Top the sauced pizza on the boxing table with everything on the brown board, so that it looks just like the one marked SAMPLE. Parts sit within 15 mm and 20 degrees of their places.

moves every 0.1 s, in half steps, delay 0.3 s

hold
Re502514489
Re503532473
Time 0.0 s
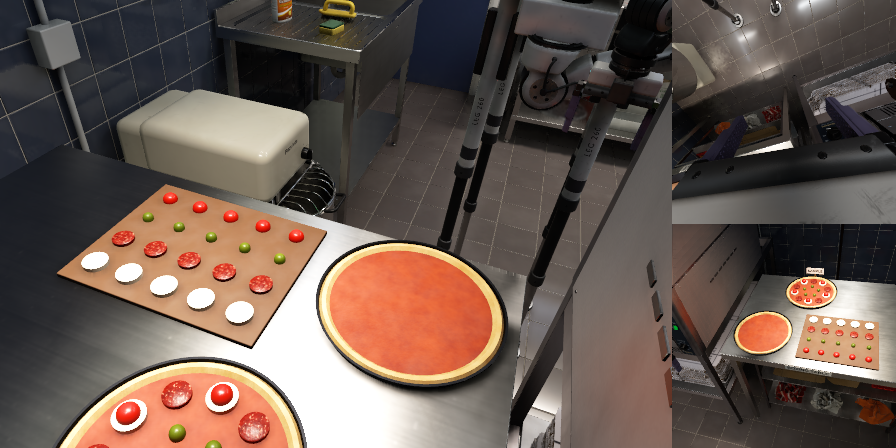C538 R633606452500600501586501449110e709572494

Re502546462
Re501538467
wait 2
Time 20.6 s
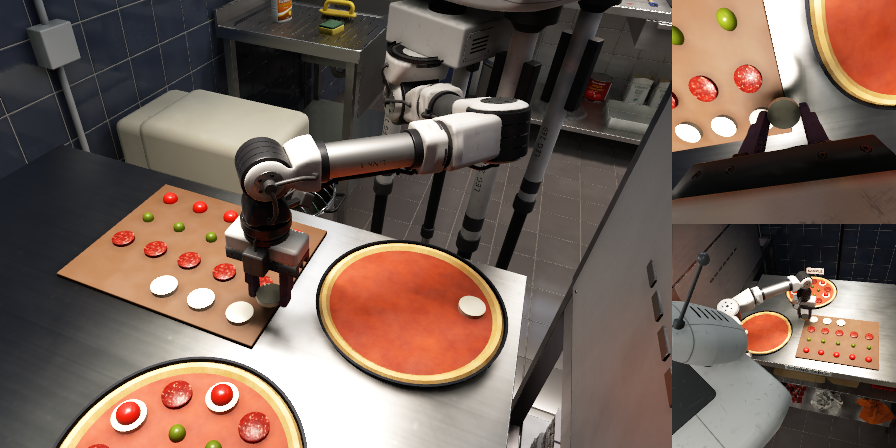C538 R487642377499600500593501464042e568583413

R609500467
R608502469e564498531
R608502469
R609504467
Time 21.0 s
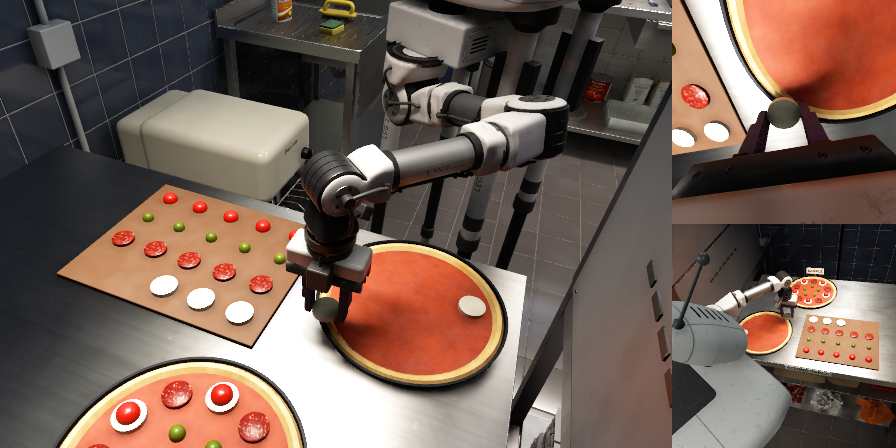C538 R509642371499600500593501464042e584584417

R607506466
R598508469
R583510476
R559512484
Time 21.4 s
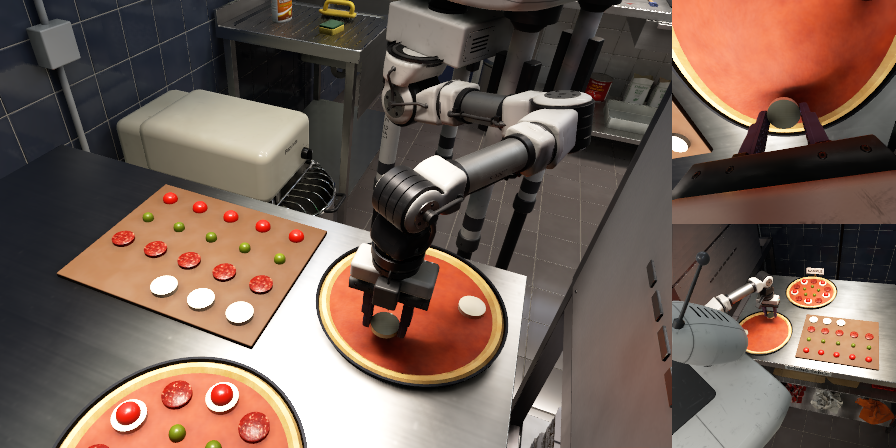C538 R531643364499600500593501464042e597585424

R536514490
R515512496
hold
hold
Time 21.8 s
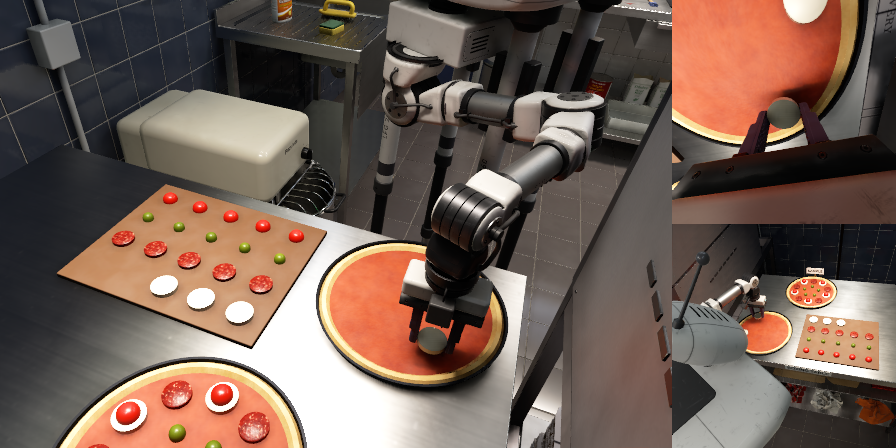C538 R546645360499600500593501464042e604587428

hold
R500514500
R500526500
R500526500
R498512499500500500509
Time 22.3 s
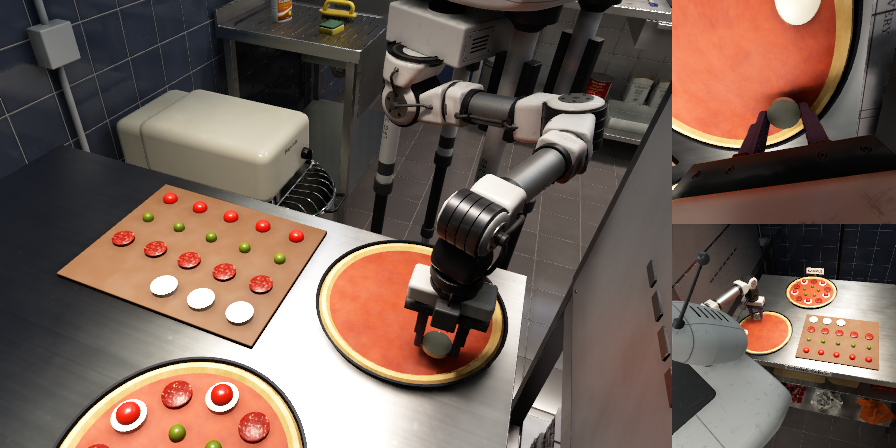C538 R547646360499600500593501464042e605588429

R500504500
hold
hold
hold
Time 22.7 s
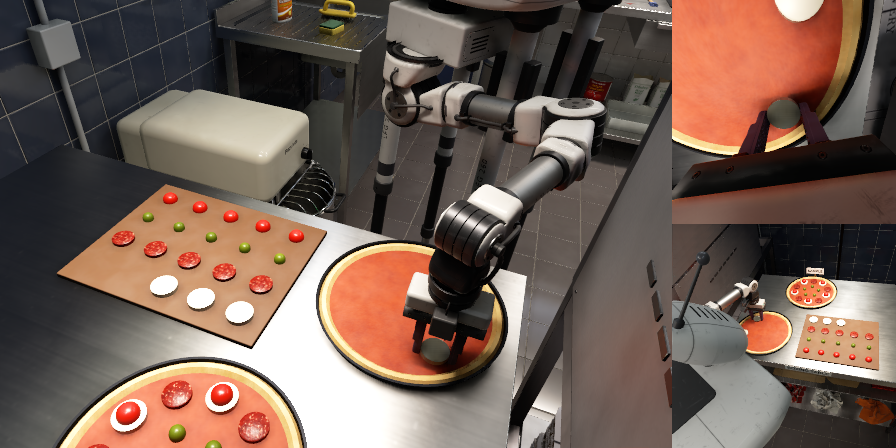C538 R547650360499600500593501464042e605590428

hold
R500480500
R494460501500500500505
R464454510
R432466519
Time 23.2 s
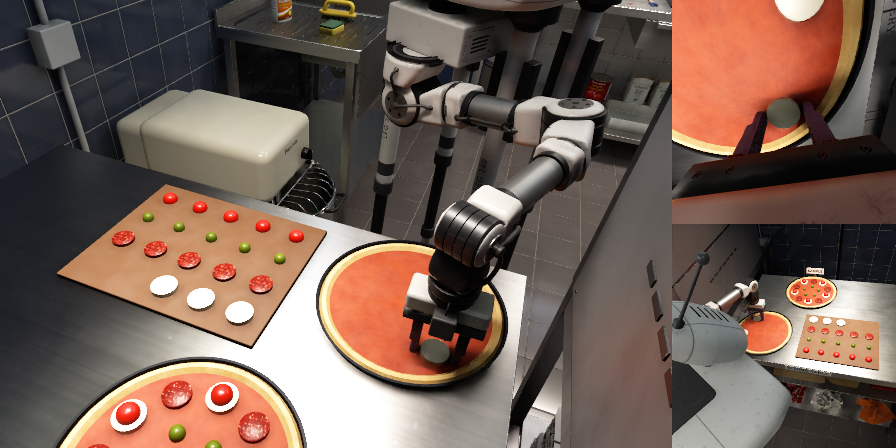C538 R547650360499600500593501464051e605590428

R403480526
R392488528
R387494532
R386496534
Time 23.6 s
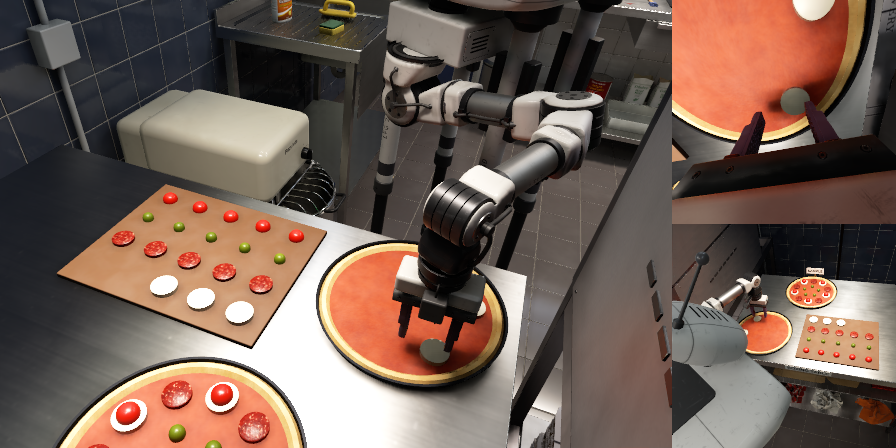C538 R540643361499600500593500464056e602586427

R387498532
R385500531
R385500531
R385500531
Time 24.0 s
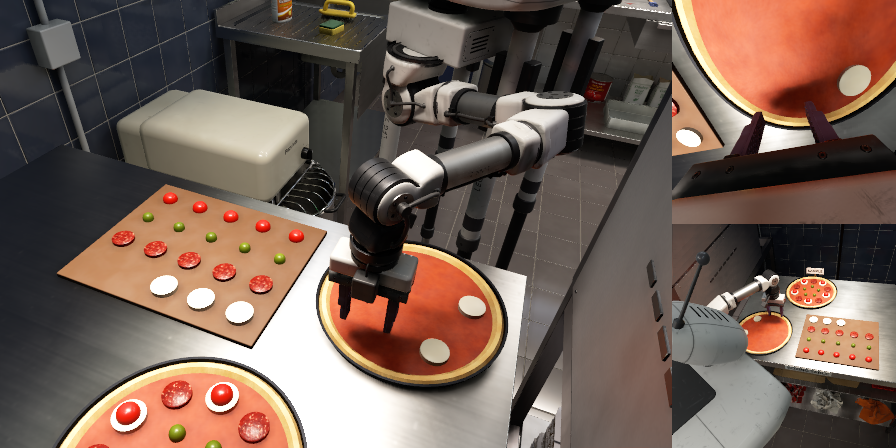C538 R518641368500600500593500464056e591584421

R387500532
R387500532
R387500532e408494486
R387500532
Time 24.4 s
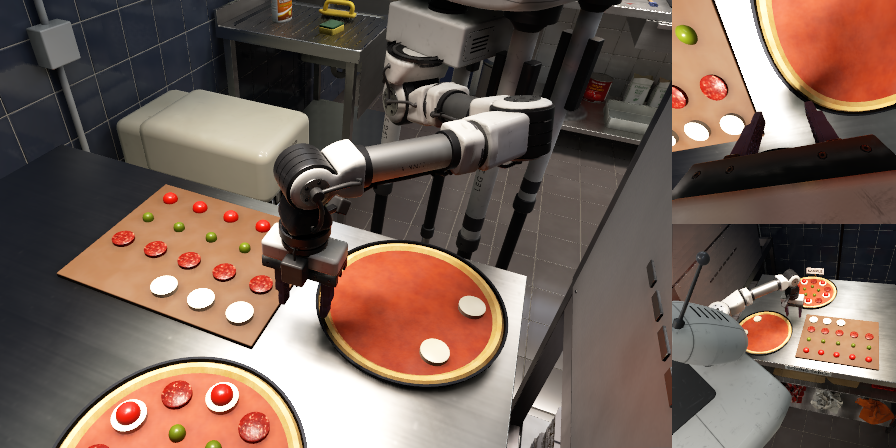C538 R495641374500600500593500464056e575583414

R387500532
R387504532
R387508532
R389512532
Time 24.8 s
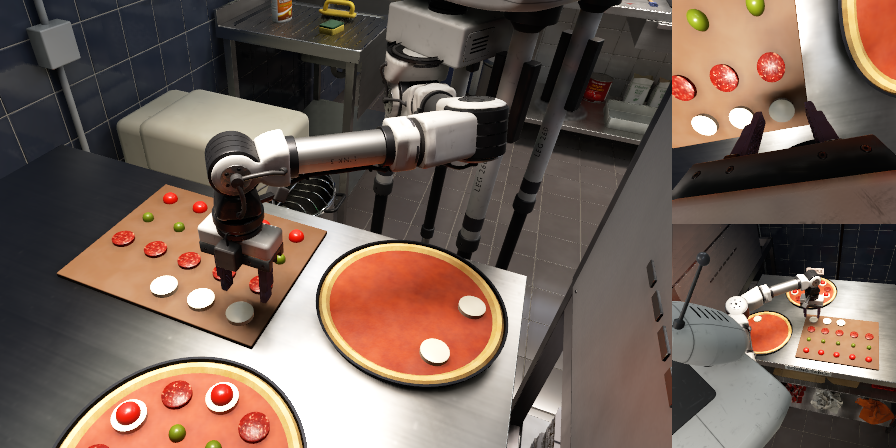C538 R472641380500600500593500464056e556583411

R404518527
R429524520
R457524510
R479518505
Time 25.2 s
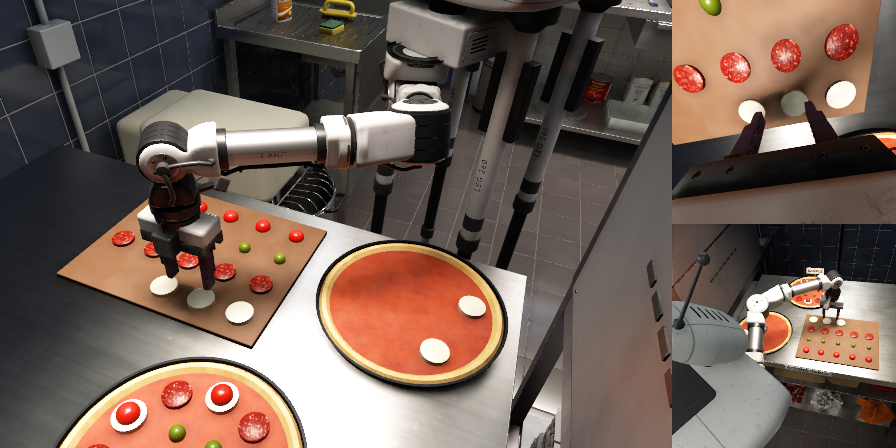C538 R449642387500600500593500464056e536585412

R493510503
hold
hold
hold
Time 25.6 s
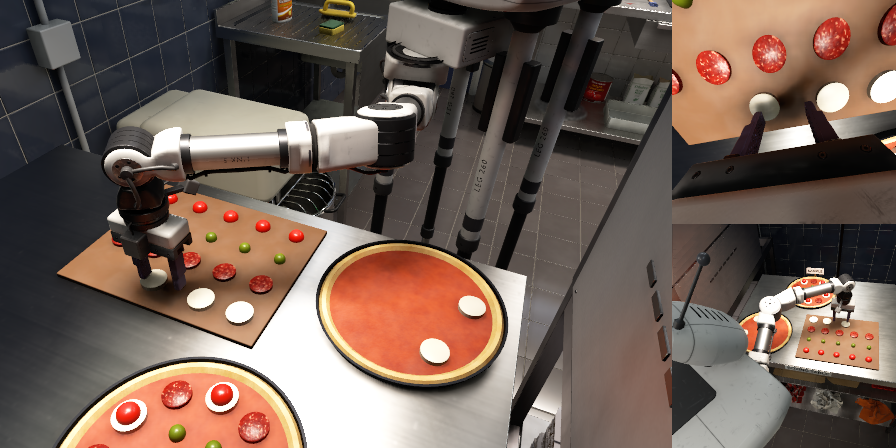C538 R439647389500600500593500464056e526588413

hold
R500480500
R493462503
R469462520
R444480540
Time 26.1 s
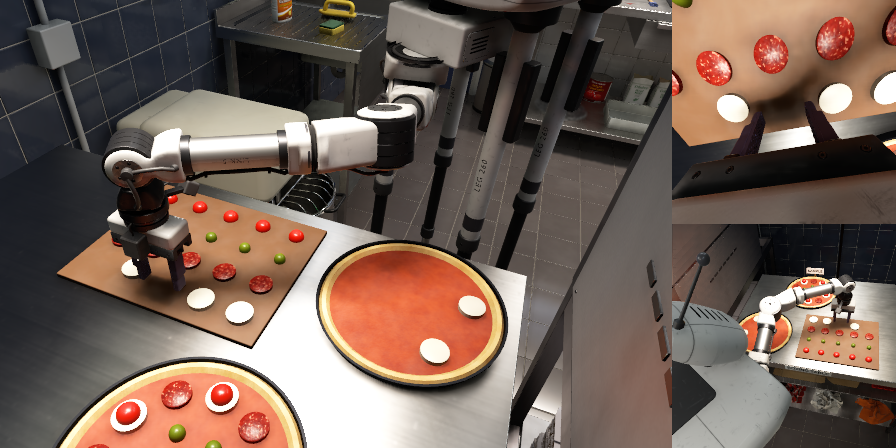C538 R439647390500600500593500464056e526588413

R433502546
R439516541
R459524528
R477526516
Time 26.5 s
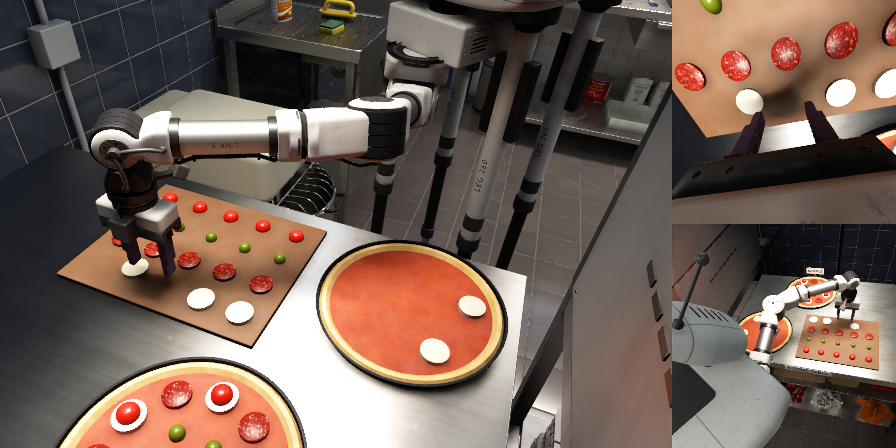C538 R433641393500600500593500464056e520586415

R491522506
R497514501
R500506500
R500504500
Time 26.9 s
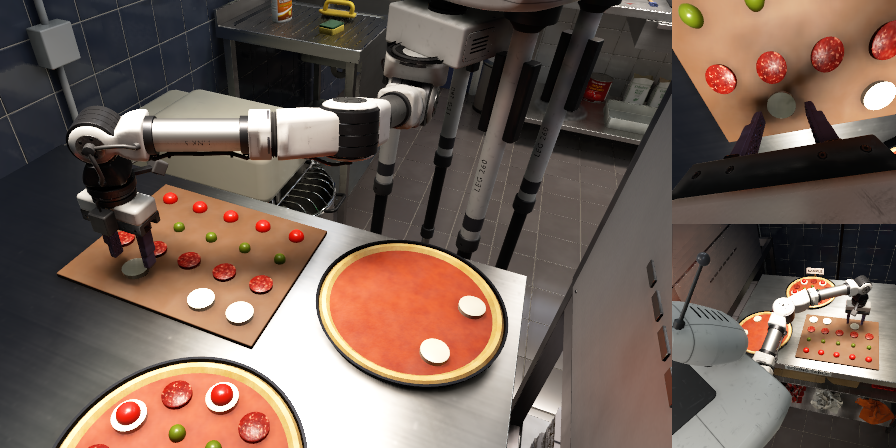C538 R424645399500600500593500464056e512588418

hold
hold
hold
R500514500500500500497
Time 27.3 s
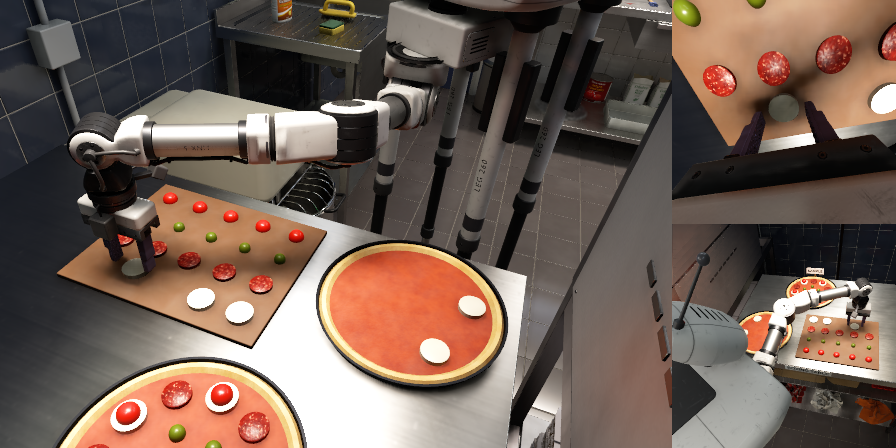C538 R424647400500600500593500464056e512589418

R500526500
R500526500
R500514500
R500506500500500500497
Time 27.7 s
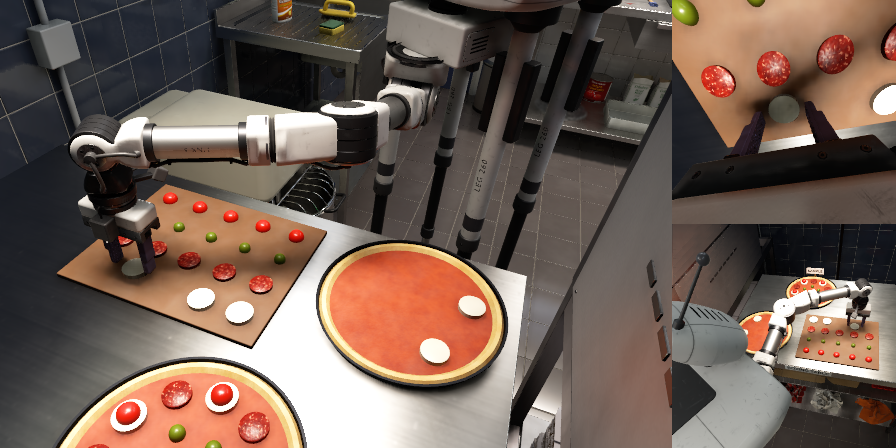C538 R424649400500600500593500464056e512590418

hold
R500500500500500500497
hold
R500500500500500500497
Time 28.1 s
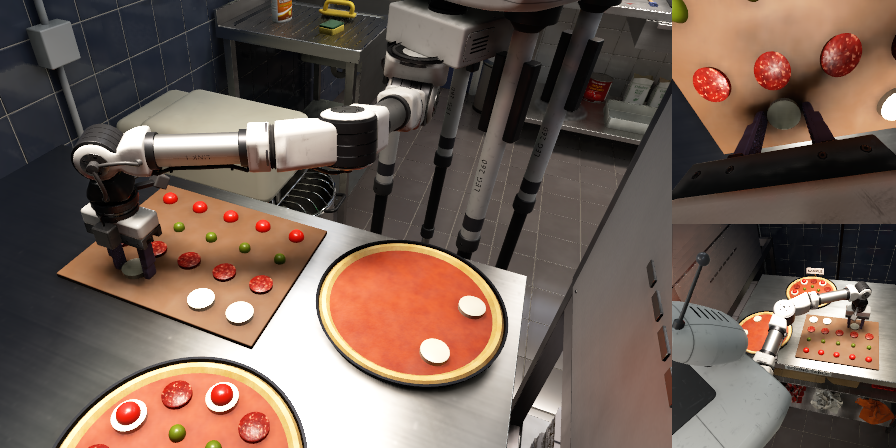C538 R423652400500600500593500464050e512591417

hold
R500500500500500500497
hold
R500500500500500500497
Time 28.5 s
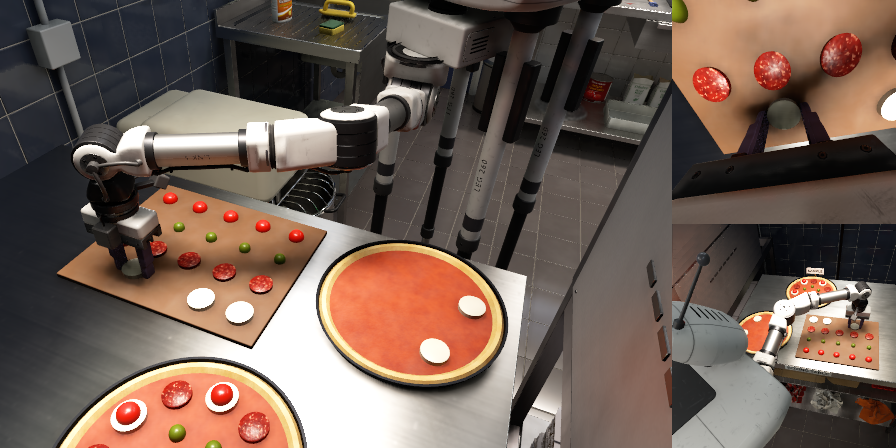C538 R424652400500600500593500464044e512591417

R500486500
R502466501502500501497
R525456502500500500497
R558460503500500500497
R592474504500500500497
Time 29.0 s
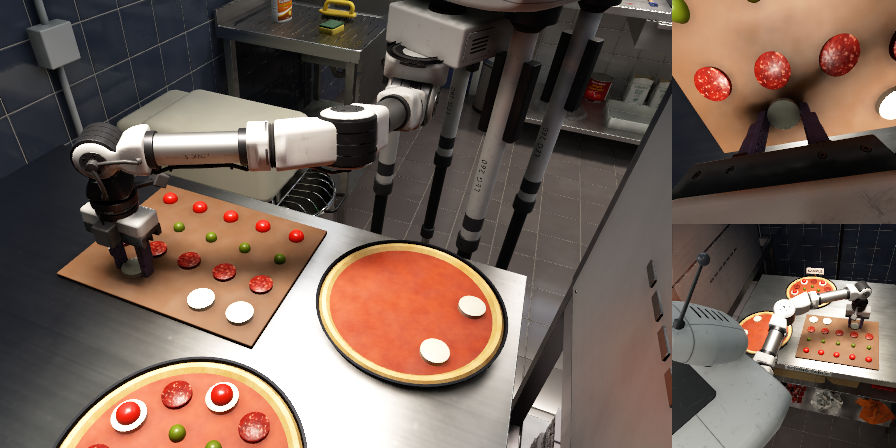C538 R424651400500600500593500464043e512591417

R609484506
R618492507500500500497e620472479
R621496507e619474488
R621498507
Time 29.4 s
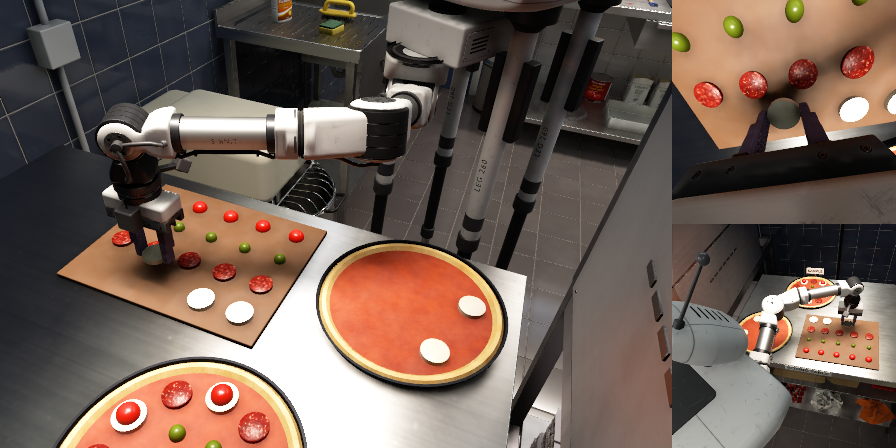C538 R436643401500600500593500464042e523586414

R621500507
R621500507501500498500
R624502506
R623500508
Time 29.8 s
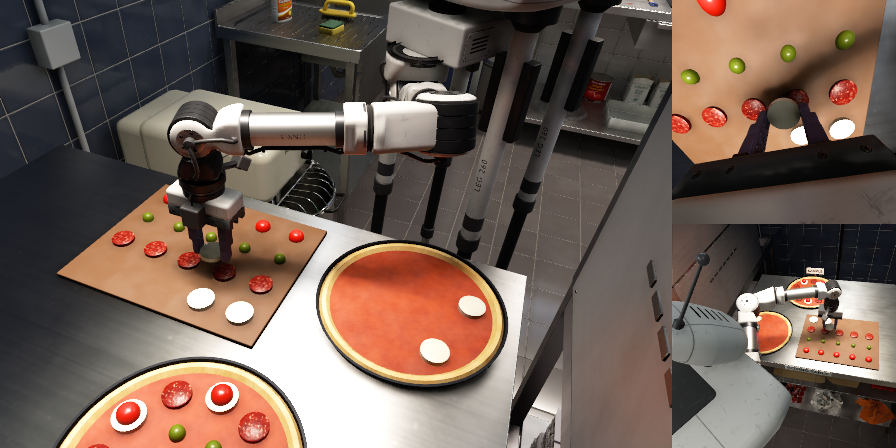C538 R460642402499600500593501464042e547581412

R621502507
R621500507
R622502505
R623500508
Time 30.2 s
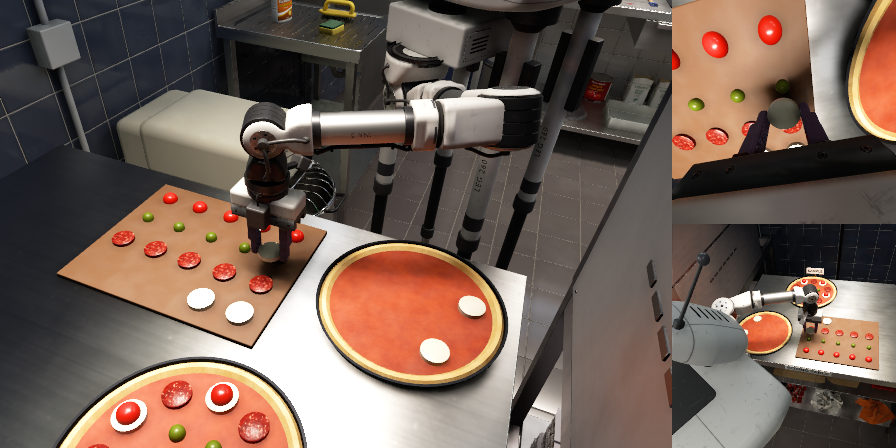C538 R485642404499600500593500464042e571579415

R623500508e605502566
R623502508
R621502507501500498500
R621504507
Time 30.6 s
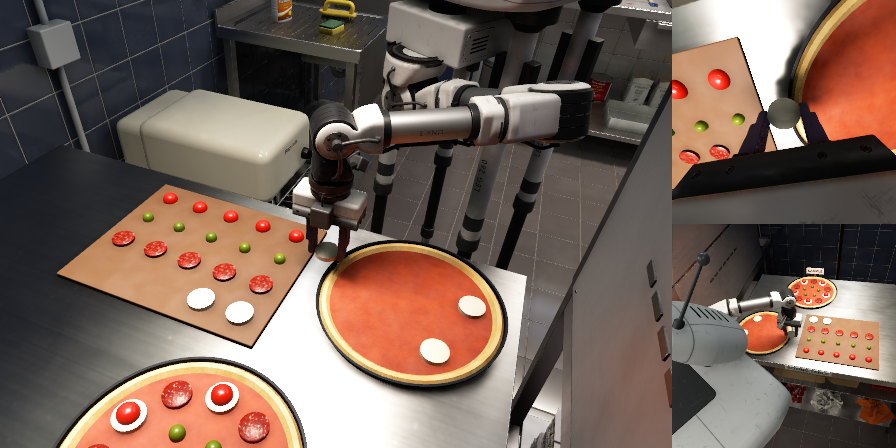C538 R509642405499600500593501464042e594580424

R621506507
R608510505
R589512504
R558514503
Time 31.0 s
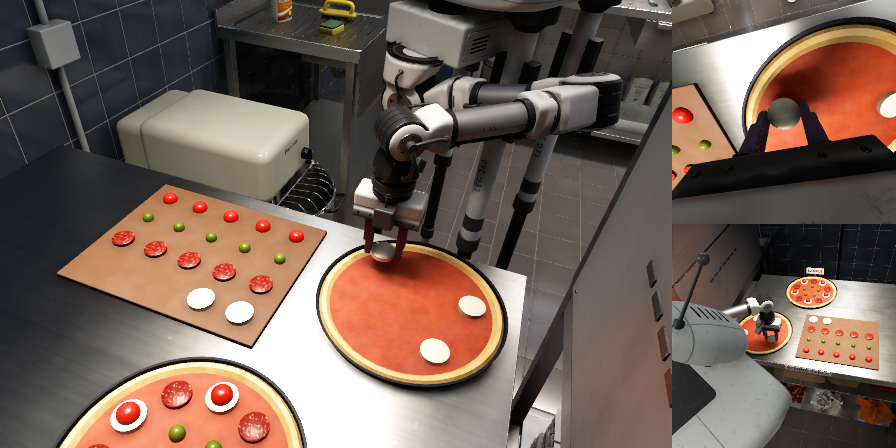C538 R533643406499600500593501464042e614582440

R534514503
R514510500
R506506499
hold
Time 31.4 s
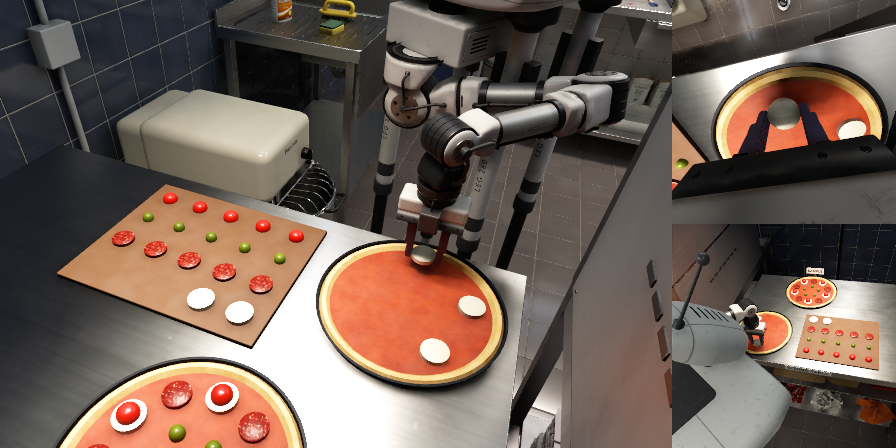C538 R549645408499600500593501464042e626587454

hold
hold
R500512500
R500524500e498504496
R500524500
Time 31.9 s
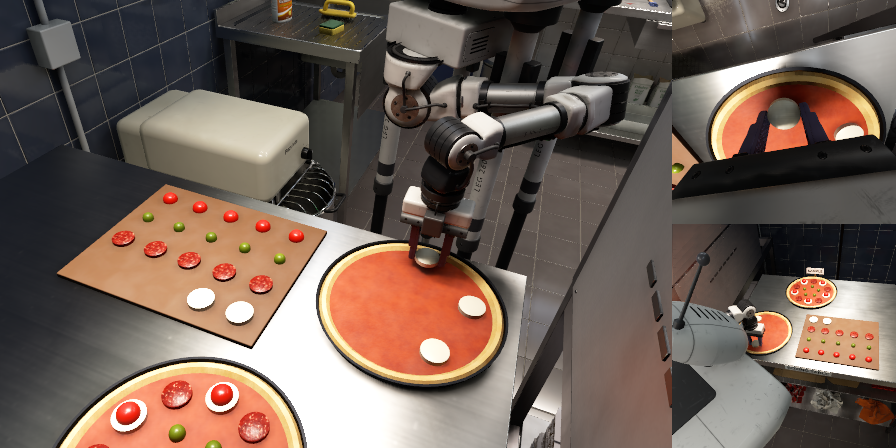C538 R550646408500600500593501464042e627588455

R500514500500500500509
R500506500
hold
hold
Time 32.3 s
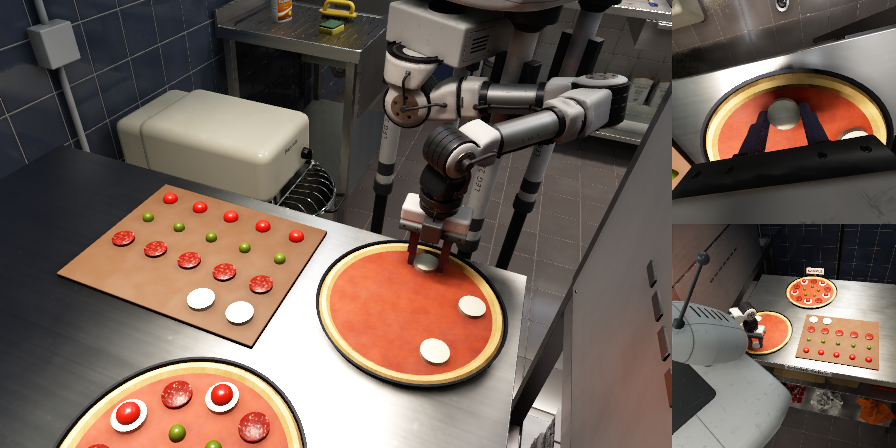C538 R550650407500600500593500464042e627588455

hold
hold
R500480500
R494462498500500500506
R467456492
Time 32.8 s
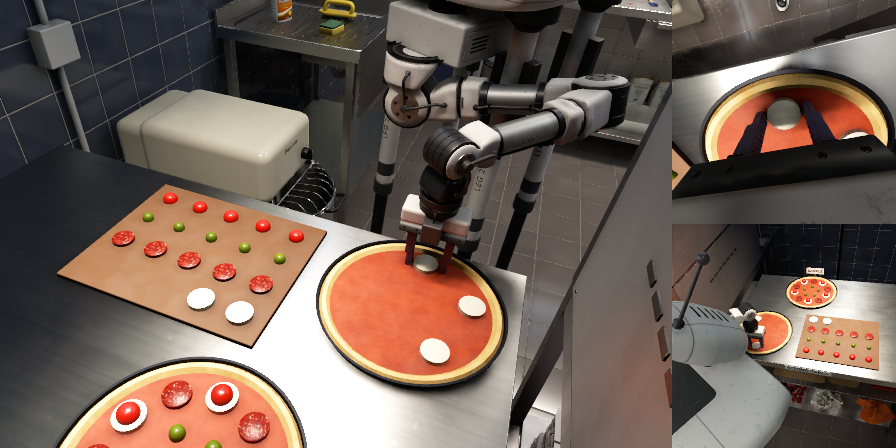C538 R550650407499600500593501464051e627589455

R433466484
R406478475
R394486472
R386492472
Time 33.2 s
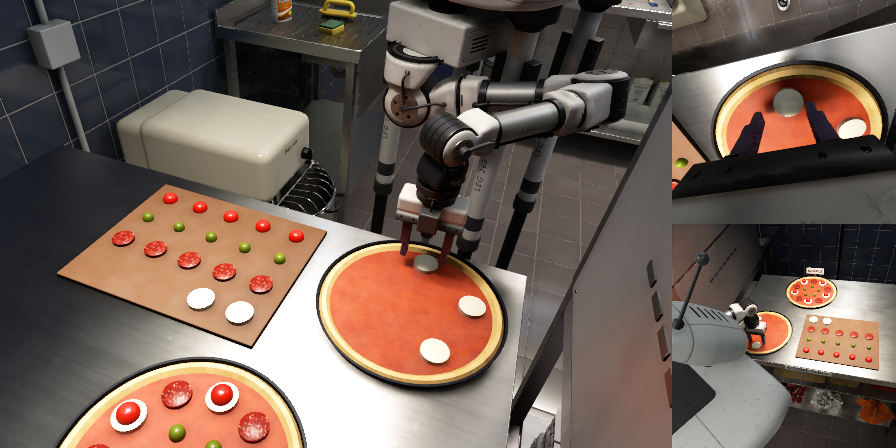C538 R546643407499600500593501464057e626586453

R386496472
R386500472
R386500472e402488434
R386498472
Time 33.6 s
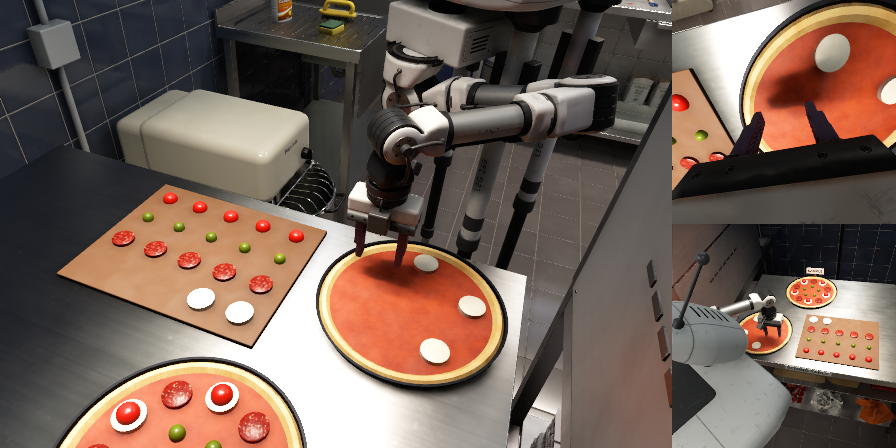C538 R525641401500600501593500464057e611582436

R388498470
R388500470
R388500470
R388502473
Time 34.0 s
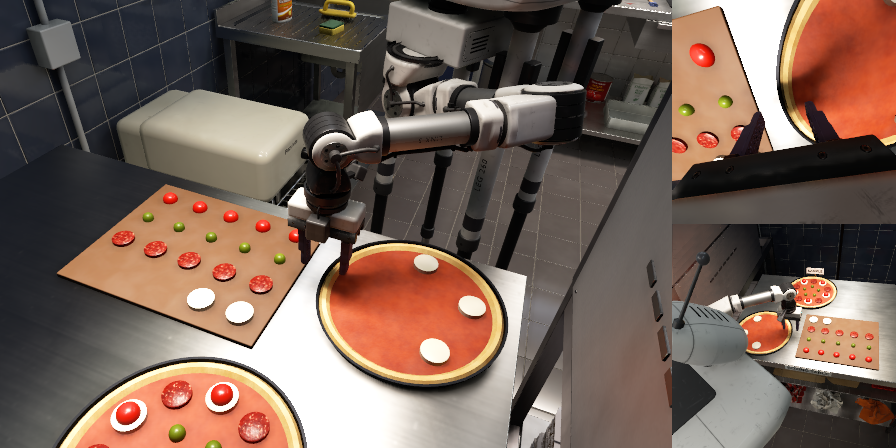C538 R502641395500600501593500464057e591580422

R389504471
R389508471
R392512471
R407518476
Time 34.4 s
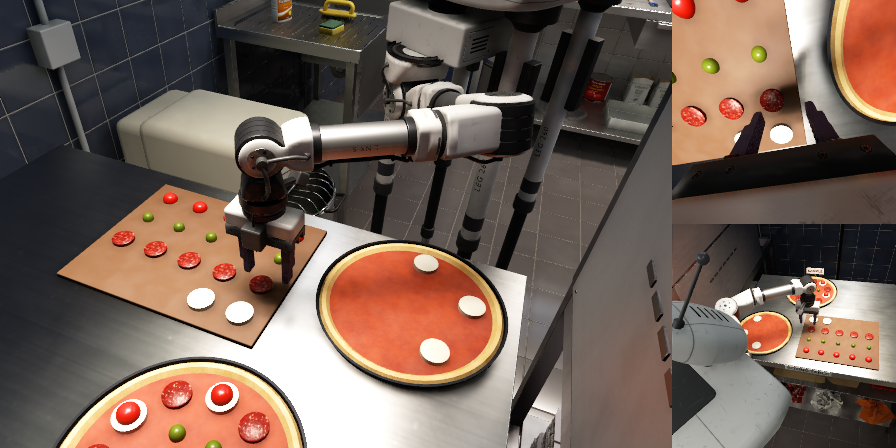C538 R480641389501600501593500464057e569581413

R429522481
R458524487
R480520491
R495512497
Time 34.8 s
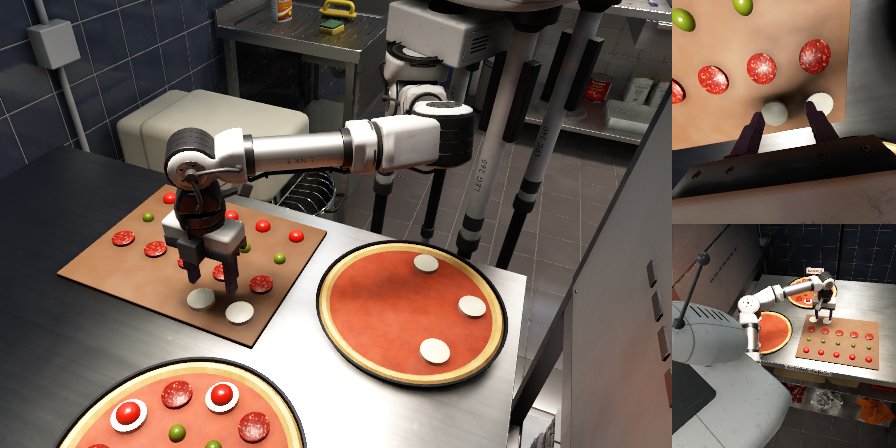C538 R461643385501600501593500464057e547585410

hold
hold
hold
hold
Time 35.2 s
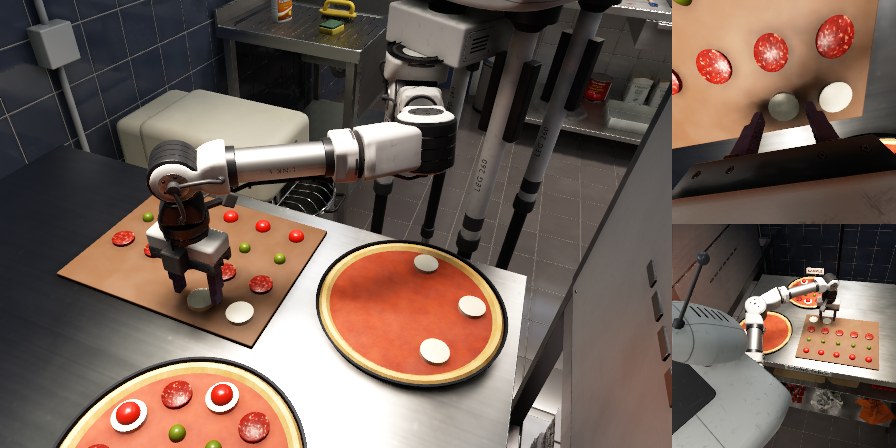C538 R455647383500600500593500464057e541588410

hold
R501500498
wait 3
R502514501500500500497
R503526502
R504526501
R502514501
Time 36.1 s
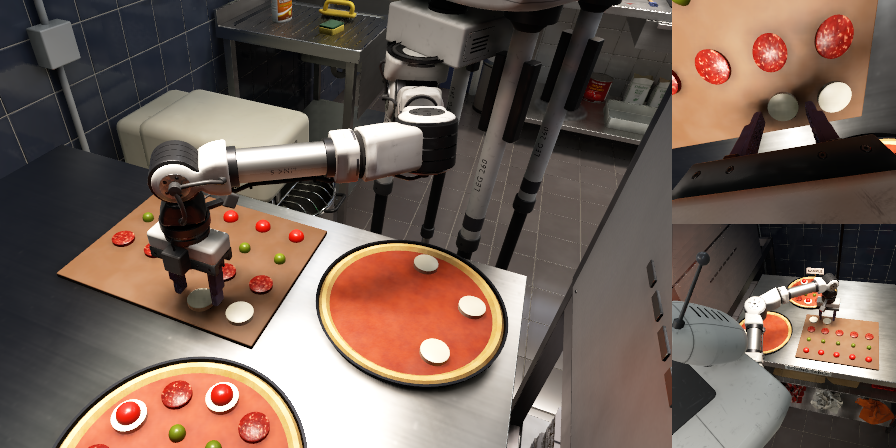C538 R455647383500600500593500464057e541588410

R500504500500500500497
R499502502500500500497
hold
R500500500500500500497
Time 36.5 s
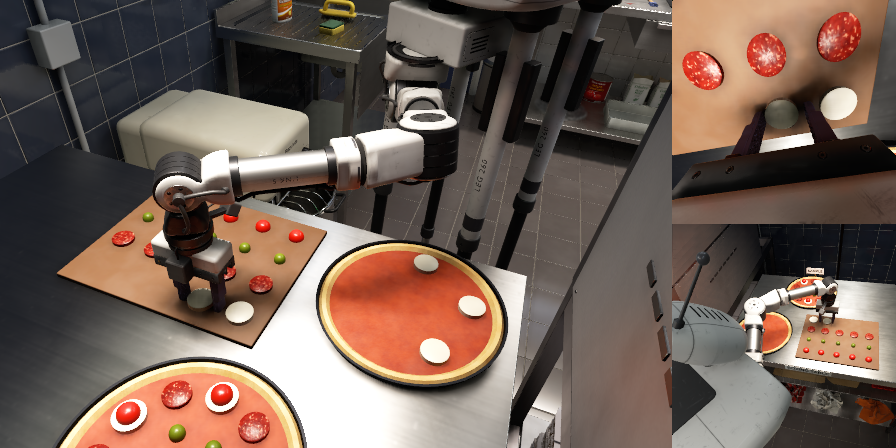C538 R456652383500600500593500464054e542589409

R500500500
R500500500500500500497
hold
R500500500500500500497
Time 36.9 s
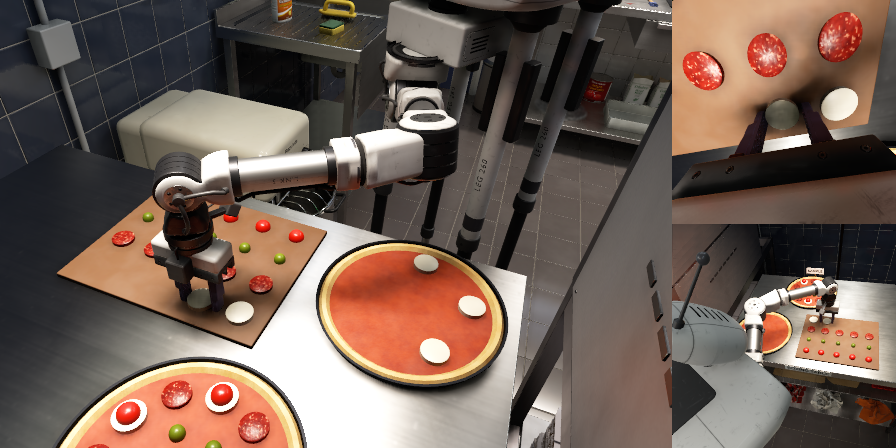C538 R456652383500600500593500464048e542590409

hold
R500500500500500500497
hold
R500500500500500500497
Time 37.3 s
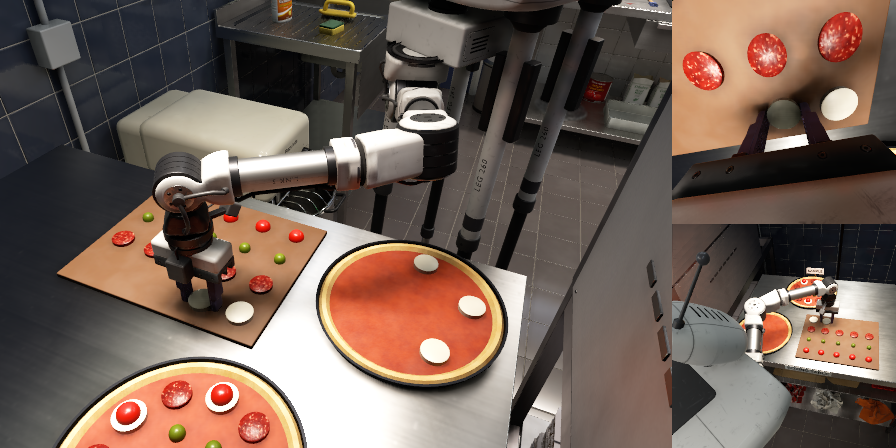C538 R456652383500600500593500464043e542590409

R500500500500500500497
R500500500500500500497
R500500500500500500497
R500496500
R500478500500500500497
R508460498
R536456493
R569466486
R597478481
R611488478
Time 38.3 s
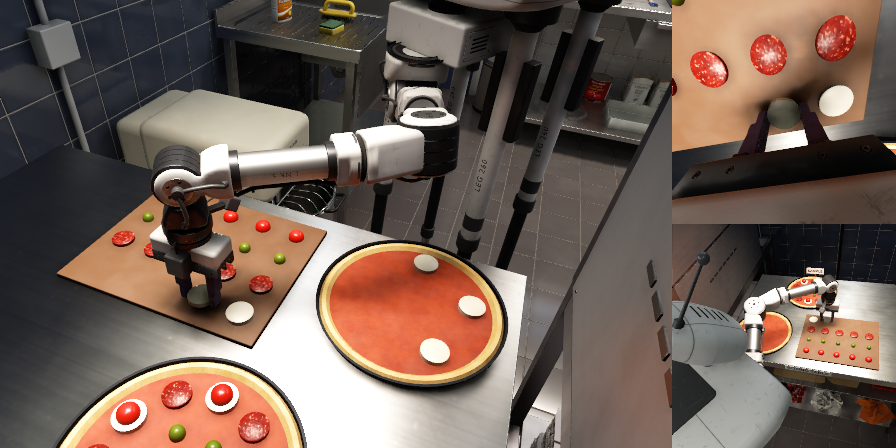C538 R456648383500600500593500464042e542588410

R617496477
R617498477
R617500477e594492525
R617502477
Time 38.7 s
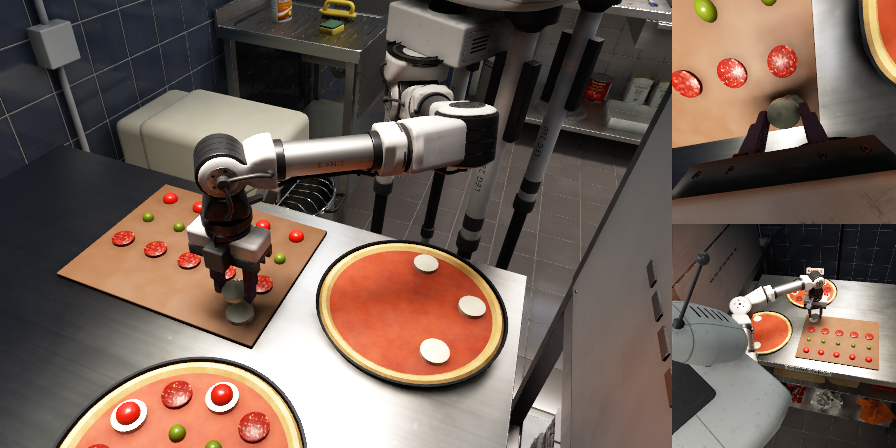C538 R474643379500600500593500464042e558584411

R617504477
R614506478
R597512481
R575514485
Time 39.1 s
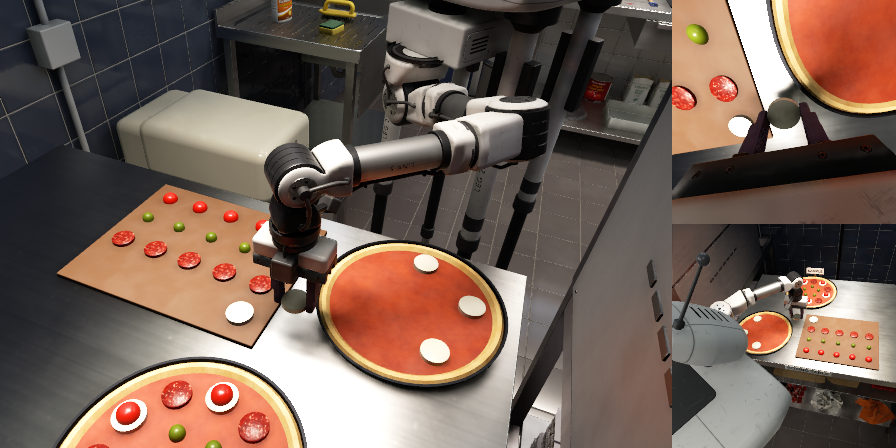C538 R497642375500600500593500464042e578583415

R544516491
R523514494
R508510498
hold
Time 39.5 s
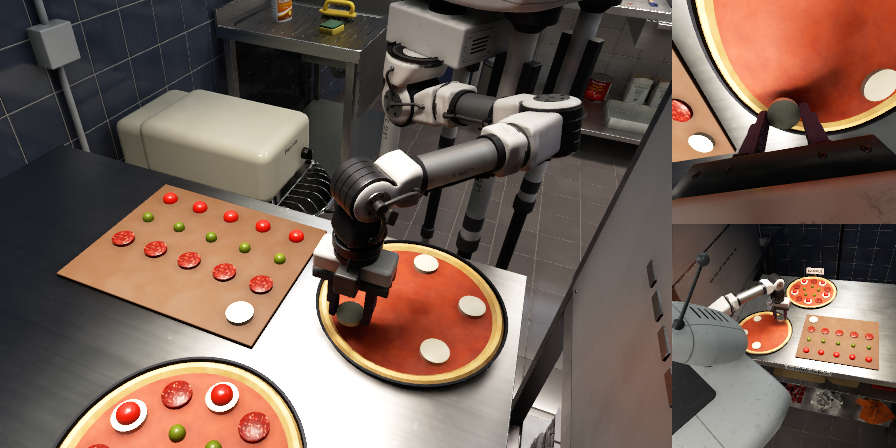C538 R515644372499600500593501464042e592585421

hold
R500502500
R500512500
R500524500
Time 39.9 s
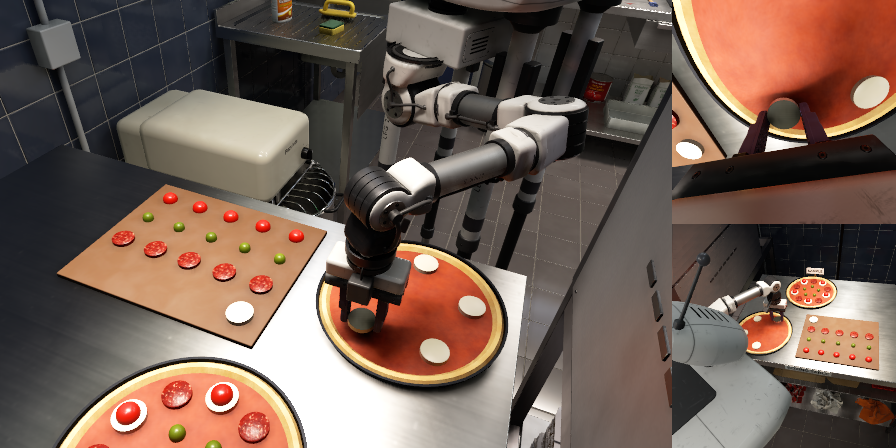C538 R520646371500600500593500464042e594586422

R500524500
R500514500500500500509
hold
hold
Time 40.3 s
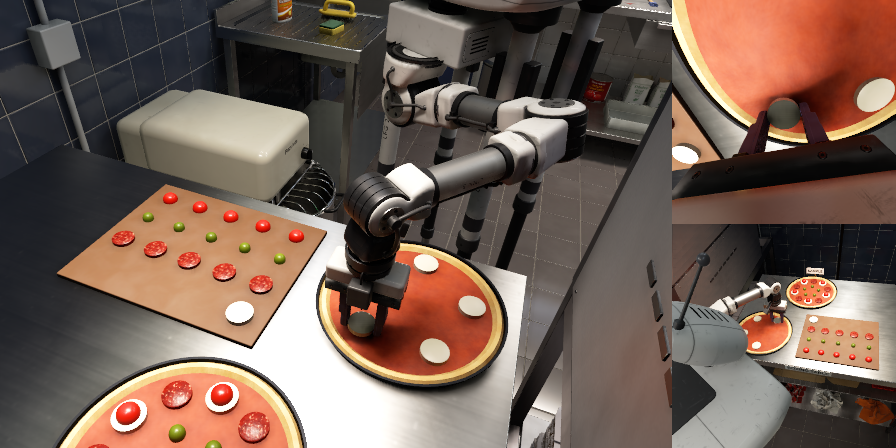C538 R520649371500600500593500464042e594587422

hold
hold
hold
R500502500
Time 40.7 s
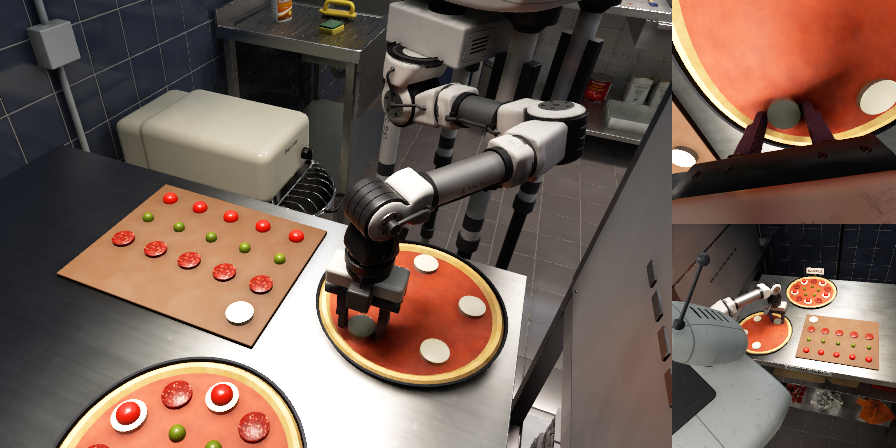C538 R520650371500600500593500464051e594588421

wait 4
R500482500
R494462501500500500505
R469452503
R440460508
R411474510
R397488513
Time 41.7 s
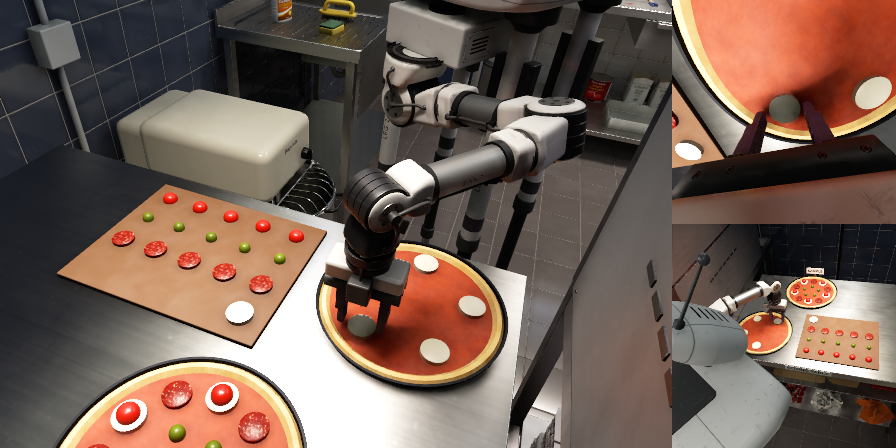C538 R519646371500600500593500464051e594586422

R390496513
R389500515
R389504515
R395510513
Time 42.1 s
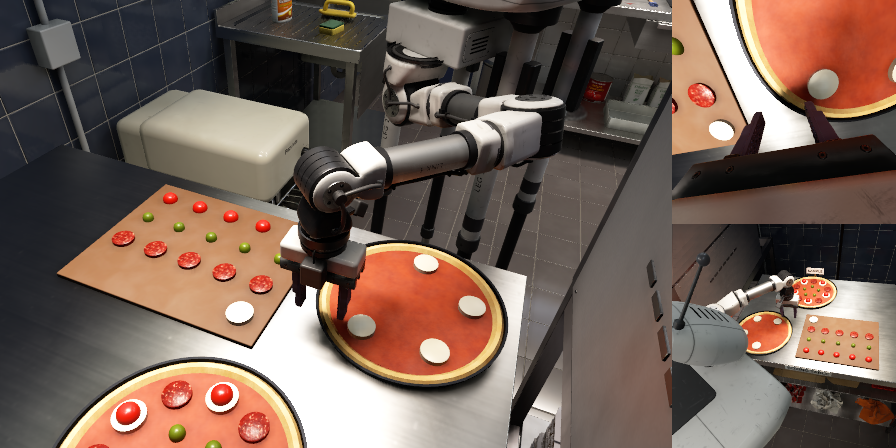C538 R501641373500600500593500464056e582584417

R411518510
R432524508
R459524504
R482520502
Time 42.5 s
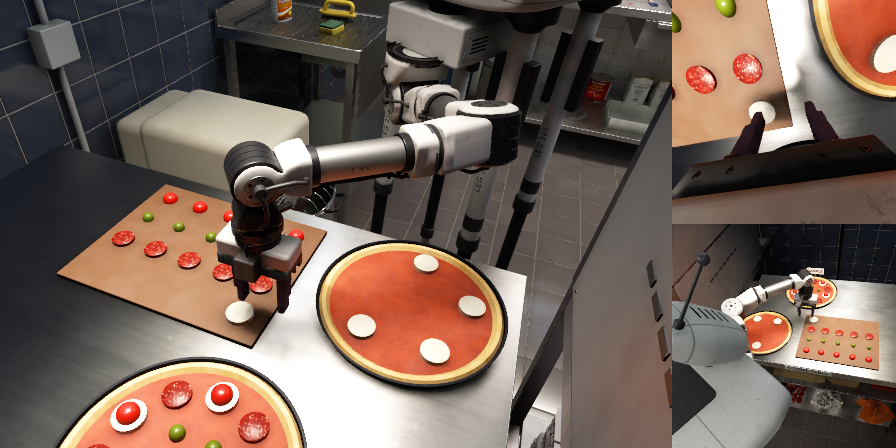C538 R480642375500600500593500464056e564584412

R494512501
hold
hold
hold
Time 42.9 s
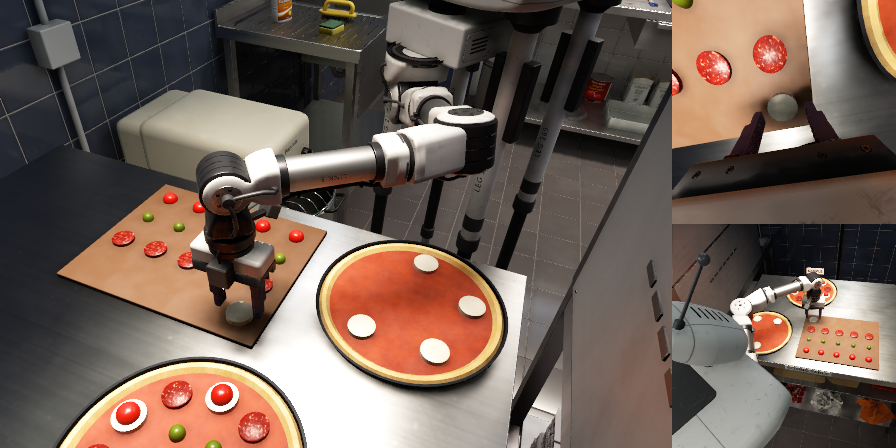C538 R472647376500600500593500464056e556587410

R500514500500500500497
R500526500
R500526500
R501514498
hold
